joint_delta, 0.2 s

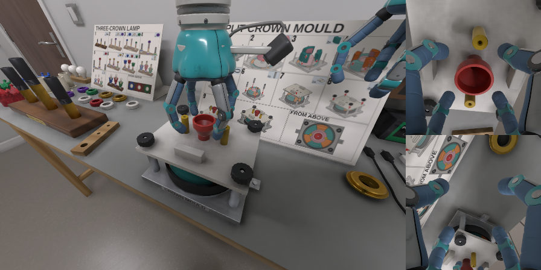R joints 65 67 -52 125 -88 98 110, 370 -257 191, 0 0 -100, -77 63 0, 70, tips 0 -41 123, 42 0 123, 0 42 123, -42 0 123. L joints 109 24 -103 101 -74 58 -62, 365 -2 125, 0 -2 -100, -89 -46 1, 69, tips 0 42 123, 42 0 123, 0 -41 123, -41 0 123. Torso joints 496. Base. Head 0 38. Camera 163 0 251, 78 0 -62, 0 -100 0

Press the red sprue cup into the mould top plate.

Rt500500500i500500500m500500500r500500500 L504505504503505505497501t500500500i500500501m500500500r500500500 B500500500
